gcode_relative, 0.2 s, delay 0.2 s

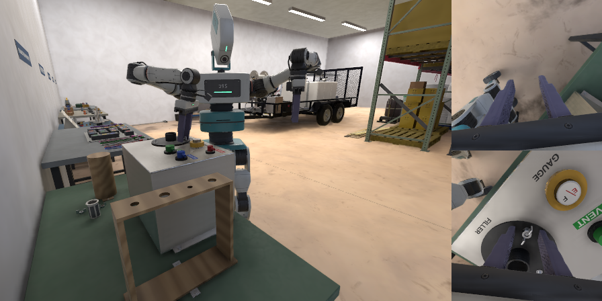R 446 -209 319, -9 -19 -98, 92 -40 0, 45. L 462 290 388, 0 0 -100, 95 -33 0, 47. Base. Camera 1362 -122 522, -95 10 -28, 11 99 -2

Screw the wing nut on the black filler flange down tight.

T1 G91 G1 X-0.3 Y-0.2 Z0.5 A1.0 B-0.2 C2.0 S44.9
